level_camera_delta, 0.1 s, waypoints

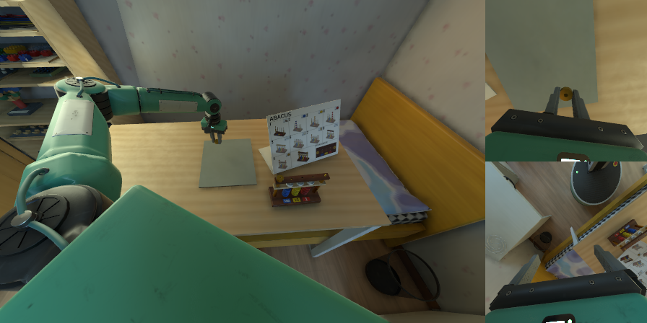R 517 197 21, 0 100 0, -89 0 45, 110. L -131 570 597, 0 100 0, -96 0 29, 24. Base. Head 27 51. Camera 660, 0 78 63, 100 0 0

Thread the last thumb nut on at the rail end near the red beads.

R501500500500500500500 L543478476500513500476 B500500500 E499500
